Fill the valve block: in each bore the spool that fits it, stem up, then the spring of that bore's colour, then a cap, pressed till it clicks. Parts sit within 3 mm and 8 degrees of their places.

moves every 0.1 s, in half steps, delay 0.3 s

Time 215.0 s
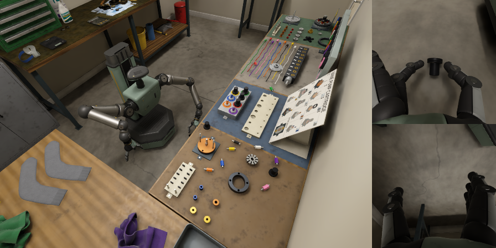C551 R377828444499600500558500581126t500425645i523574647m500574647r477574647e312736476 L493932563462561431416508553040t500530645i523397629m500472647r477397629e493831659

L496532500t500498500m500503500
L496536500t500497499i500501501m500505498
L499530502t500493498i500503503m500510497r500503503
L500522500t500497500i500501500m500503500r500500499
L502516501t500498500m500501500r500500499
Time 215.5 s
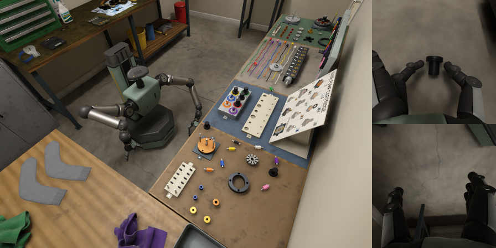C551 R377828444499600500558500581126t500425645i523574647m500574647r477574647e312736476 L493939563462561431416508554036t500528645i523397629m500475646r477397629e493834656

Lt500496499i500501500m500505499r500501501
Lt500501500i500498498m500499500r500498499
Lt500500501i500498499m500500501
L500500500t500497501m500501502
Lm500503501
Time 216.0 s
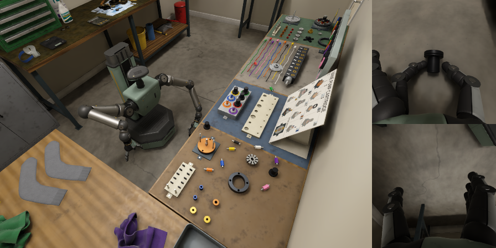C551 R377828444499600500558500581126t500425645i523574647m500574647r477574647e312736476 L493942563462561431416508554026t500524644i523399630m500480645r477398630e492836654

Lt500495500m500505500
L500498500t500495500m500506500
Lt500499499m500502499
Lt500496499i500501501m500507498r500501500
Lt500493497i500505504m500512495r500504503
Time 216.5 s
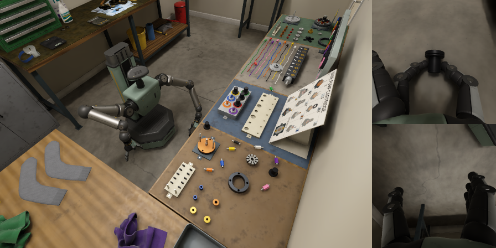C551 R377828444499600500558500581126t500425645i523574647m500574647r477574647e312736476 L493942563462562431416508554023t500522645i523397629m500481647r477398630e492837654

Lt500491497i500508506m500514495r500507506
Li500507506m500512495r500506505
Lt500491497i500506505m500513495r500505504
Li500507505r500504503
Lr500504503
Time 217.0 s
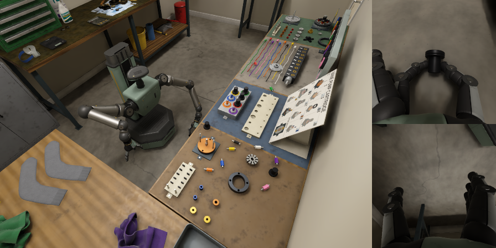C551 R377828444499600500558500581126t500425645i523574647m500574647r477574647e312736476 L493942563462562431416508554021t500521645i523404634m500483646r477406636e492837654

hold
L500496500i500506503
L500494500i500507504
L500490500
L500484500i500506503
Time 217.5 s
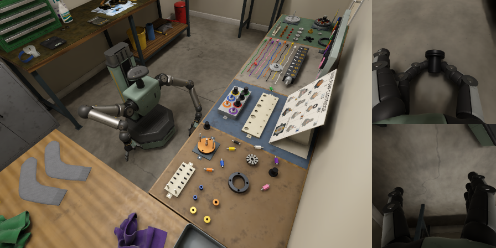C551 R377828444499600500558500581126t500425645i523574647m500574647r477574647e312736476 L493941563462562431416508554020t500521645i523413641m500483646r477411640e492836654

L500474500
L500464500501500498500
L502450501501506494500i500503501
L504440502502514492500
L504438504504522487500
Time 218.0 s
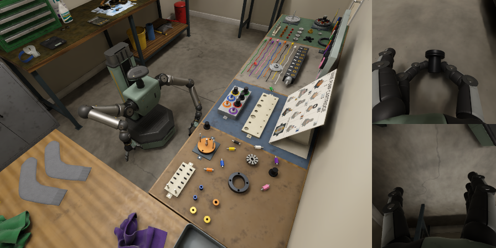C551 R377828444499600500558500581126t500425645i523574647m500574647r477574647e312736476 L493936563462562431416509554020t500521645i523420644m500483646r477411640e493833658

L505442509504528482500
L507444512505530480500
L508446515505530480500
L509446518506530478500e518456500
L510448521506530478500
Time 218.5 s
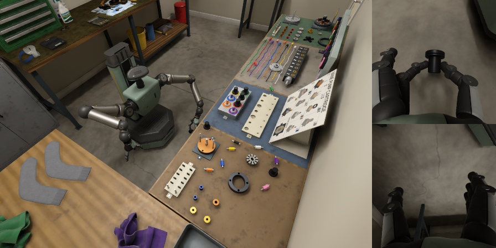C551 R377828444499600500558500581126t500425645i523574647m500574647r477574647e312736476 L494921565459570442431517570020t500521645i523422645m500483646r477411640e497822661

L514450522505530480500
L514454525507530481500
L514456527507530481500
L513456529505530480500
L514458529506532478500
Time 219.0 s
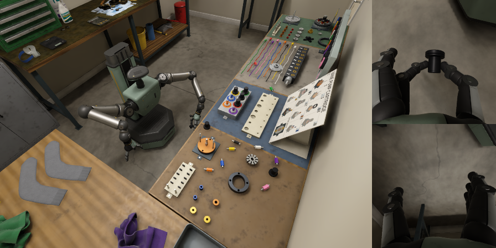C551 R377828444499600500558500581126t500425645i523574647m500574647r477574647e312736476 L497908571460581457457524587020t500521645i523422645m500483646r477411640e500812662

L516460530506530478500
L517462533506530478500
L516464535507530481500
L516464535507530481500
L516466535505530480500
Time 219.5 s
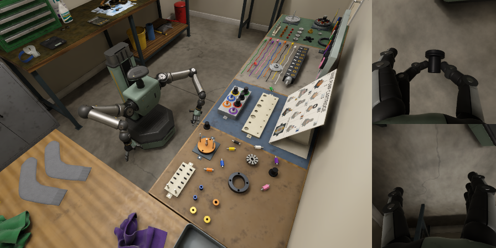C551 R377828444499600500558500581126t500425645i523574647m500574647r477574647e312736476 L502896581468591474492524597020t500521645i523422645m500483646r477411640e500804664

L515468537506530478500
L517470537506530478500
L517470537506530478500
L517470537508530479500
L517472537507530481500
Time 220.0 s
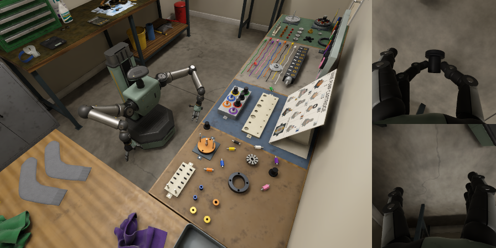C551 R377828444499600500558500581126t500425645i523574647m500574647r477574647e312736476 L507888591481597486523518596020t500521645i523422645m500483646r477411640e499799667

L517476537505528480500
L517476537503524484500
L516478535504516488500
L510488521503508495500
hold
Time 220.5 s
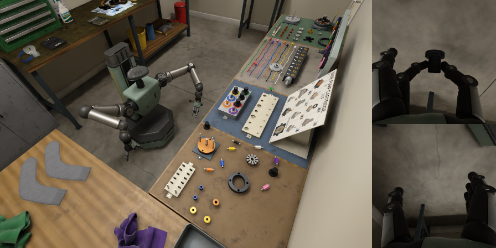C551 R377828444499600500558500581126t500425645i523574647m500574647r477574647e312736476 L511882601495600494547508588020t500521645i523422645m500483646r477411640e496796673

hold
L498498499
hold
R499496502 L500494500e504490497
R499490502e501490498 L500488500e501484498
R498482499e501484498 L500482500e500480500
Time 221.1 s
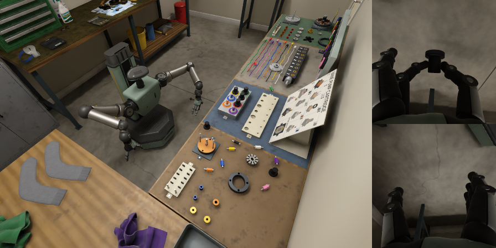C551 R377828444499600500558500581126t500425645i523574647m500574647r477574647e312736476 L513880603497600495550505586020t500521645i523422645m500483646r477411640e495795674

R498476499e501478498 L499478502e500478500
R499472502e501472498 L499470502e500472500
R499466502e501464498 L499464502e500464500
R500458500e501458498 L500458500e501460498
R500452500e502456501 L498454499e501456498
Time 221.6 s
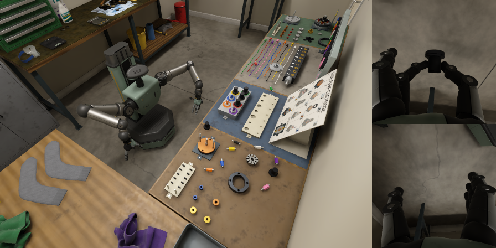C551 R377823444499600500558500581126t500425645i523574647m500574647r477574647e312731476 L513876603497600495550505586020t500521645i523422645m500483646r477411640e495789674

R497450501e502456505 L498448499e500458500
R497452501e501458503 L500450500e500460500
R500454500e502458501 L500454500e500458500
R500458500e503460499 L500458500e501460498
R500462500e501462498 L500462500e501464498
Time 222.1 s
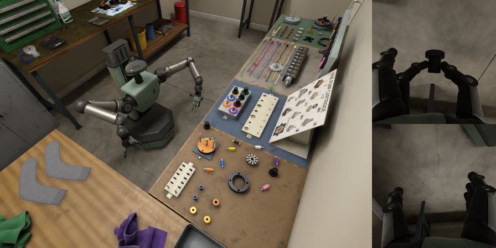C551 R376810444499600500558500581126t500425645i523574647m500574647r477574647e312719477 L513862603497600495550505586020t500521645i523422645m500483646r477411640e495778674

R500460500e501460498 L500460500e500462500
R499460502e501460498 L500458500e500460500
R497460501e501460498 L497460501e500460500
R498460499e501460498 L497460501e500458500
R500460500e501460498 L500460500e501458498
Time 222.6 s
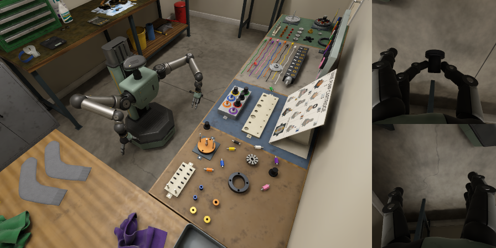C551 R377800444499600500558500581126t500425645i523574647m500574647r477574647e312708477 L513853603497600495550505586020t500521645i523422645m500483646r477411640e495767674

R499456502e503458499 L500456500e501460498
R499458502e501458498 L500456500e501460498
R498456499e501458498 L500456500m500512496e500458500
R498458499e501458498 L500456500e500458500
R499458502e501458498 L497458501e500458500
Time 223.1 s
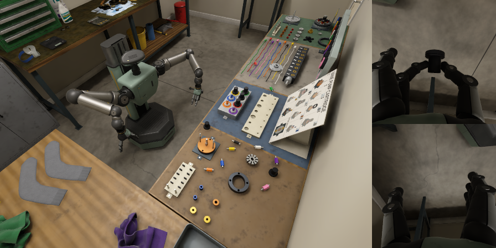C551 R377789444499600500558500581126t500425645i523574647m500574647r477574647e312697477 L513841603497600495550505586020t500521645i523422645m500483646r477411640e495756674

R499456502e503458499 L497456501e500456500
R499456502e502458501 L500456500e501458498
R498458499e503460499 L500458500e501460498
R498460499e501460498 L499460502e500462500
R499462502e501460498 L500460500e500460500
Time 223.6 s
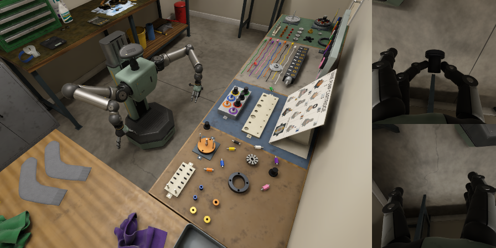C551 R377776444499600500558500581126t500425645i523574647m500574647r477574647e312686477 L513829603497600495550505586021t500521645i523422645m500483646r477411640e495744674

R499460502e501460498 L500460500e501460498
R499456502e501460498 L498456499e501460498
R499458502e501458498 L497456501e500460500
R497458501e503456499 L499456502e500458500
R498456499e503458499 L499456502e501458498
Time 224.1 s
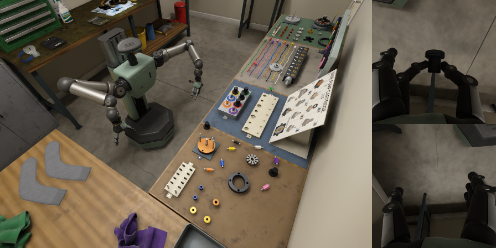C551 R377765444499600500558500581126t500425645i523574647m500574647r477574647e312675477 L513818603497600495550505586021t500521645i523422645m500483646r477411640e495733674

R500456500e501460498 L500458500e501458498
R499460502e501460498 L498460499e501460498
R497460501e501458498 L500458500e501458498
R497456501e503456499 L499454502e500456500
R499456502e501458498 L499456502e500458500
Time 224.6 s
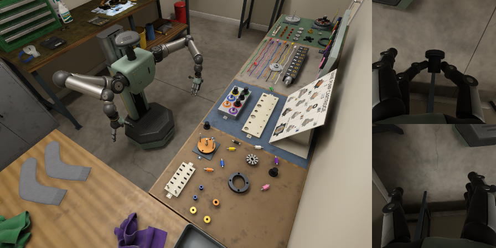C551 R377755444499600500558500581126t500425645i523574647m500574647r477574647e312663476 L513808603497600495550505586021t500521645i523422645m500483646r477411640e495722674

R500458500e503458499 L498458499e501460498
R498460499e503460499 L498458499e501460498
R497460501e501460498 L500458500e501460498
R499458502e501460498 L499458502e500460500
R499460502e501460498 L499460502e500460500
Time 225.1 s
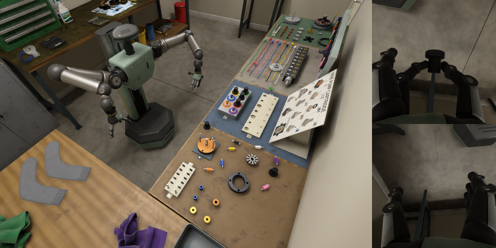C551 R377744444499600500558500581126t500425645i523574647m500574647r477574647e312652477 L513796603497600495550505586021t500521645i523422645m500483646r477411640e495710674

R497460501e501460498 L497460501e501460498
R497462501e502460496 L500460500e501460498
R497466501e503462495 L500466500e501460498
R499474502e503470495 L497474501e501468498
R499480502e502480496 L497480501e501478498
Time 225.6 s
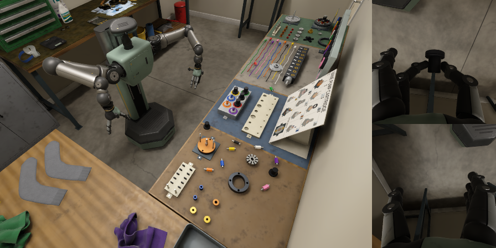C551 R377733444499600500558500581126t500425645i523574647m500574647r477574647e312641476 L513785603497600495550505586021t500521645i523422645m500483646r477411640e495699674

R497488501e503488499 L499486502e501488498
hold
hold
R499496502
hold
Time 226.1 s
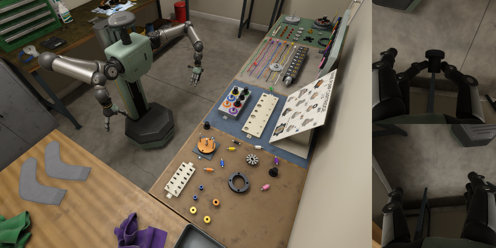C551 R377728444499600500558500581126t500425645i523574647m500574647r477574647e312636476 L513780603497600495550505586021t500521645i523422645m500483646r477411640e495694674

hold
hold
R498496499 L497494501
R498490499e501490498 L497488501e501492498
R497482501e502482496 L500482500e501484498
R499476502e502476496 L500476500e501476498
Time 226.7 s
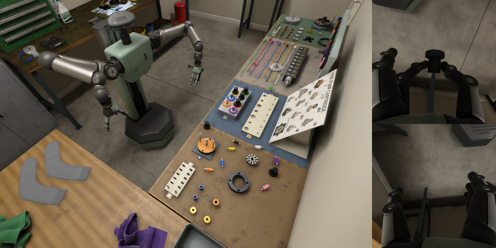C551 R377728444499600500558500581126t500425645i523574647m500574647r477574647e312636476 L513780603497600495550505586021t500521645i523422645m500483646r477411640e495694674

R499472502e501472498 L497470501e501470498
R499464502e503464499 L497464501e501464498
R497458501e502460501 L499458502e501460498
R497452501e501458503 L499452502e501460498
R497448501e501456503 L500448500e500460500
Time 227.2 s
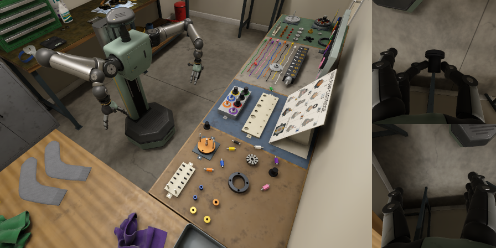C551 R377720444499600500558500581126t500425645i523574647m500574647r477574647e312629476 L513772603497600495550505586021t500521645i523422645m500483646r477411640e495687674

R499452502e502456501 L498452499e501458498
R500456500e503458499 L498456499e501458498
R500458500e503460499 L498458499e501460498
R497462501e501462498 L499462502e501462498
R497462501e501460498 L499460502e500462500
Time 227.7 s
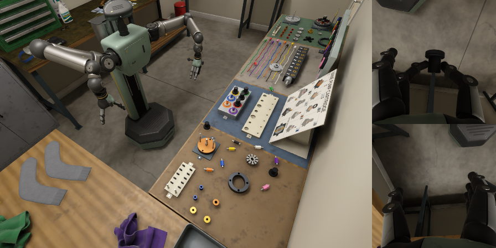C551 R377707444499600500558500581126t500425645i523574647m500574647r477574647e312617477 L513759603497600495550505586021t500521645i523422645m500483646r477411640e495676674

R497458501e501460498 L499458502e501460498
R497458501e502460496 L498458499e501460498
R499458502e502458496 L498458499e501458498
R499458502e503456499 L499456502e501456498
R497458501e503458499 L499458502e500458500
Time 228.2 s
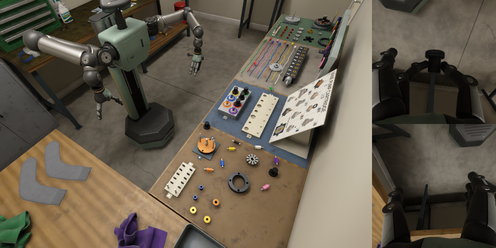C551 R377696444499600500558500581126t500425645i523574647m500574647r477574647e312606477 L513749603497600495550505586021t500521645i523422645m500483646r477411640e495665674

R497456501e503458499 L497456501e501460498
R499456502e501458498 L497456501e501458498
R499456502e503458499 L499454502e501458498
R497458501e503458499 L500456500e501460498
R497458501e502458496 L500458500e501460498
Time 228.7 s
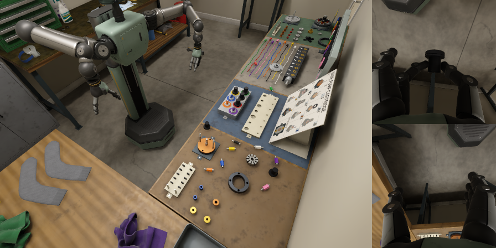C551 R377686444499600500558500581126t500425645i523574647m500574647r477574647e312595477 L513738603497600495550505586021t500521645i523422645m500483646r477411640e495653674

R497456501e502458496 L497456501e501456498
R497454501e503456499 L497452501e501454498
R497456501e503456499 L497454501e501456498
R499458502e504458497 L499458502e501458498
R499458502e504458497 L499458502e501460498
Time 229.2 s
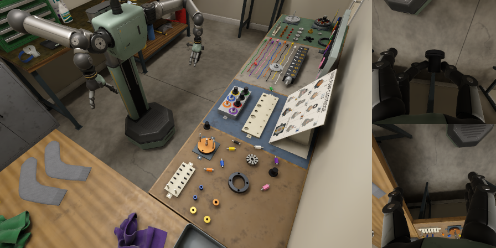C551 R377673444499600500558500581126t500425645i523574647m500574647r477574647e312583477 L513725603497600495550505586021t500521645i523422645m500483646r477411640e495641675

R497458501e504458497 L500458500e501460498
R497456501e503458499 L497456501e501458498
R497460501e501460498 L497460501e501460498
R497460501e504460497 L497458501e501460498
R499458502e504458497 L498456499e501458498
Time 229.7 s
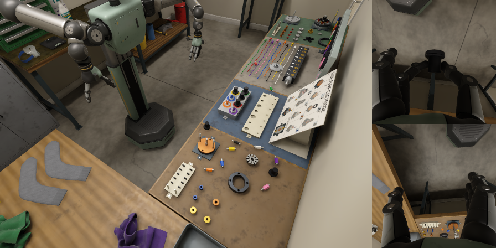C551 R377661444499600500558500581126t500425645i523574647m500574647r477574647e312572477 L513714603497600495550505586021t500521645i523422645m500483646r477411640e495630675

R499454502e503456499 L499454502e501456498
R497456501e503458499 L499456502e501458498
R497458501e501460498 L499458502e501460498
R497460501e502460496 L497458501e501460498
R497458501e503458499 L497456501e501458498
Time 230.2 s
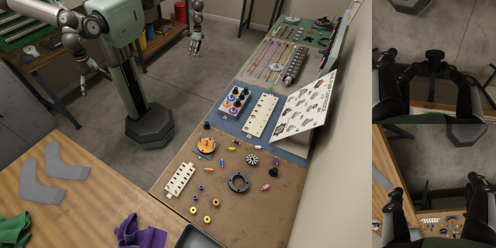C551 R377651444499600500558500581126t500425645i523574647m500574647r477574647e312560477 L513704603497600495550505586021t500521645i523422645m500483646r477411640e495619675

R497458501e503458499 L497458501e501460498
R499458502e503460499 L498460499e501460498
R499462502e502462496 L499462502e501462498
R497462501e502462496 L499462502e501462498
R497464501e503462495 L497464501e501462498
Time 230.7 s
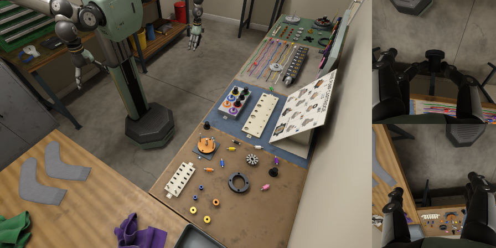C551 R377639444499600500558500581126t500425645i523574647m500574647r477574647e312549477 L513692603497600495550505586021t500521645i523422645m500483646r477411640e495608675

R497470501e503464495 L497470501e502464496
R497478501e503474495 L499476502e501472498
R496486503e502484496 L499484502e501484498
R496492503 L497490501e500492500
hold
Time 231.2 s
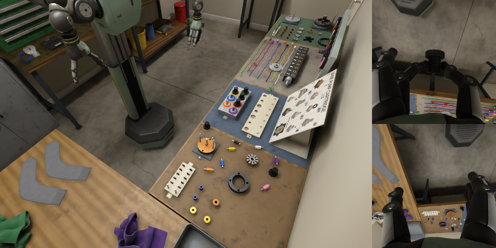C551 R377632444499600500558500581126t500425645i523574647m500574647r477574647e312540476 L513684603497600495550505586021t500521645i523422645m500483646r477411640e495598674

hold
hold
hold
B501499500
B505496500
B511492499
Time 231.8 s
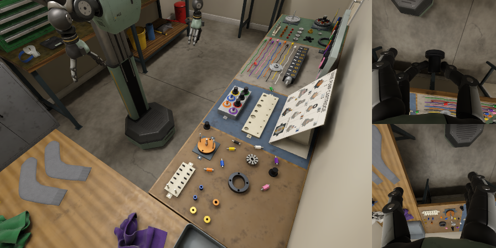C551 R377631444499600500558500581126t500425645i523574647m500574647r477574647e312539476 L513683603497600495550505586021t500521645i523422645m500483646r477411640e495597674

R500500496 B517488499
B523484499
B529480498
B534475497
B538472497
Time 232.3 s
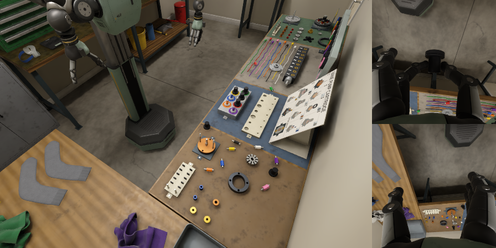C551 R380631435499600500558501581126t500425645i523574647m500574647r477574647e315539468 L516683594497600495551506586021t500521645i523422645m500483646r477411640e498597666

L497496496501500498500 B541470498
B546467498
B550464497
B552462496
R498500499 B555460496
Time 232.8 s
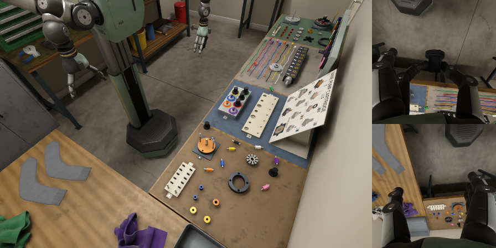C551 R387631408499600500559501581126t500425645i523574647m500574647r477574647e322539443 L525683565498600495551505586021t500521645i523422645m500483646r477411640e507597640

B556460497
B557459497
B559457496
B558458496
B559458496
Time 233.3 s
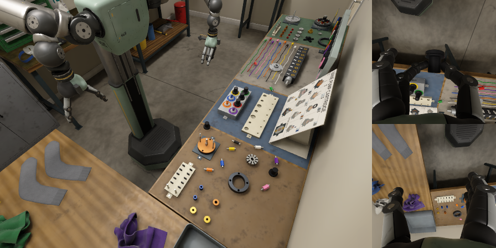C551 R397631372499600500560500580126t500425645i523574647m500574647r477574647e332539409 L537683527498600496553505585021t500521645i523422645m500483646r477411640e520597603

B557459497
B555460497
B553462497
B550464496
B546467497
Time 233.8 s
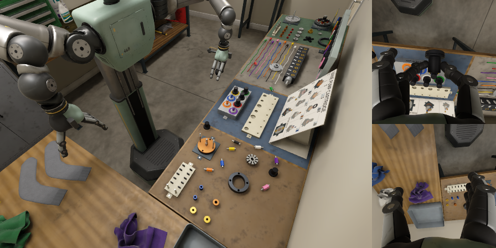C551 R406631339499600500561500579126t500425645i523574647m500574647r477574647e342539374 L548683493498600496554505584021t500521645i523422645m500483646r477411640e532597565

B543469497
B538472498
B533476498
B528480498
B523484498
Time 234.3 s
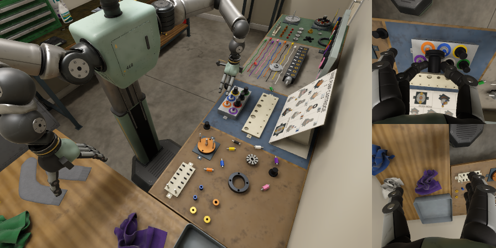C551 R413631309499600500562500578126t500425645i523574647m500574647r477574647e349539345 L557683462498600496555505584021t500521645i523422645m500483646r477411640e542597534

B518487499
B512491500
hold
hold
hold
